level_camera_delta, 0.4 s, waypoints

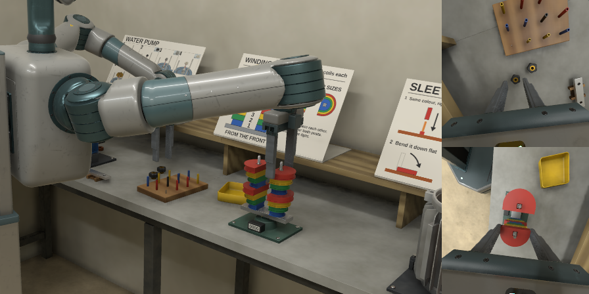R 181 527 1554, 0 100 0, 62 0 79, 79. L -171 646 1993, 0 100 0, -74 0 -68, 43. Base. Camera 707, 1 29 96, 100 -5 0

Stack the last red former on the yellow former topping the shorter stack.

R500500500500500500512 L500500500 B500500500
